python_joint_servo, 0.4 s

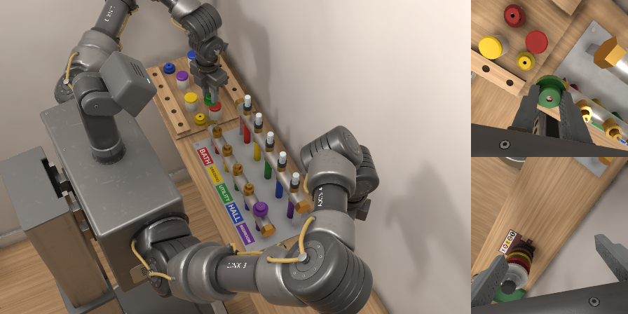R joints 154 43 -131 122 -75 41 -153, 405 -335 387, 0 0 -100, 76 65 0, 110. L joints 114 46 -118 126 -72 7 4, 433 306 171, 1 0 -100, 28 -96 0, 26. Torso joints 736. Base. Camera -54 -722 1422, 28 51 -81, 87 -50 -1
right.servo_j([2.695, 0.743, -2.282, 2.124, -1.312, 0.722, -2.662])
right.gripper.move(0.110)
left.servo_j([1.986, 0.797, -2.053, 2.204, -1.258, 0.120, 0.069])
left.gripper.move(0.026)
torso.move(0.736)
base.move(0.000, 0.000, 0.000)

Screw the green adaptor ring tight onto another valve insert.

right.servo_j([2.695, 0.745, -2.282, 2.124, -1.312, 0.721, -2.662])
left.servo_j([1.951, 0.579, -1.957, 2.237, -1.237, 0.142, 1.165])
left.gripper.move(0.015)
